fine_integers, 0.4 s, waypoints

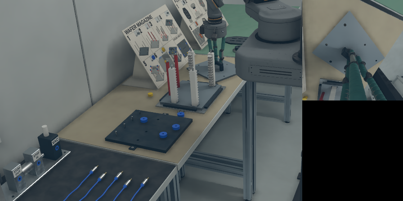R 456 -470 22, 0 0 -100, -50 -86 0, 25. Base. Camera -254 1369 841, 46 -77 -45, -88 -46 -10
45638,-46957,2241,-30292,8205,51,2483,0,0,0

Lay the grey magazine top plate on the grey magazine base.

45631,-45973,16754,-28934,12311,-4,0,2,-7,0
